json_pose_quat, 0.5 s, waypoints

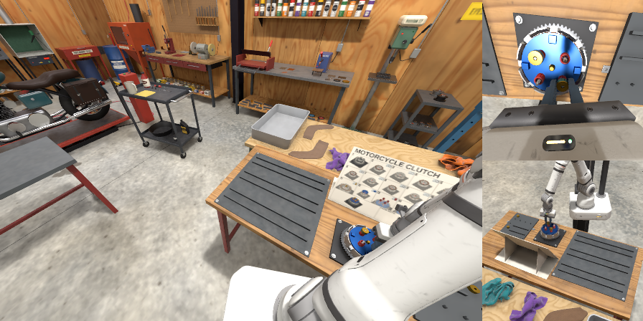R 303 -298 950, -1 0 -100, -21 -98 0, 23. Base. Camera 6 164 1584, 73 12 -68, 17 -99 0
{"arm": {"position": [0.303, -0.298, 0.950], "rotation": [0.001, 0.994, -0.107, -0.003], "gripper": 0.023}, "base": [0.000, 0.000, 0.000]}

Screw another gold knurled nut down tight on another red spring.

{"arm": {"rotation": [0.004, 0.952, -0.307, -0.002], "gripper": 0.034}}
